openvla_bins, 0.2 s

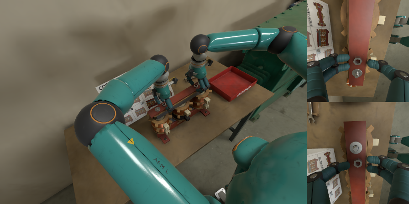R 215 -75 707, 17 61 78, 53 61 -59, 35, tips 0 -25 129, 12 27 131, -12 27 130. L 51 18 666, 14 63 77, 52 61 -60, 37, tips 0 29 130, 12 -25 130, -12 -25 130. Base. Camera 755, -16 -62 -77

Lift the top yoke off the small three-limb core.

127 125 125 128 128 128 72 128 128 128 128 124 128 128 123 128 127 126 125 128 129 129 75 128 124 128 128 128 128 128 129 129 128 128 128
